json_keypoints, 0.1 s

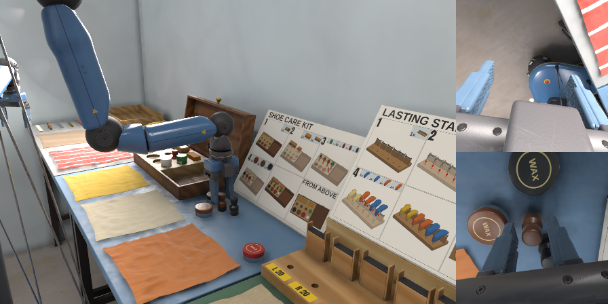R 264 -557 45, 0 0 -100, 71 -70 0, 40. L 519 339 167, 0 0 -100, 0 -100 0, 94. Base. Camera -808 -805 548, 93 20 -31, 21 -98 0
{"right": {"points": [264.6, -556.7, 165.5, 242.8, -536.0, 45.5, 285.2, -578.1, 45.4]}, "left": {"points": [518.6, 339.0, 286.7, 518.5, 282.1, 166.7, 518.5, 396.1, 166.7]}, "base": [0.0, 0.0, 0.000]}

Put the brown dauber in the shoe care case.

{"right": {"points": [264.8, -556.8, 165.1, 257.1, -550.1, 45.1, 271.3, -564.2, 45.1]}, "left": {"points": [518.7, 339.1, 286.6, 518.6, 282.1, 166.6, 518.6, 396.1, 166.7]}, "base": [-0.1, -0.1, 0.000]}
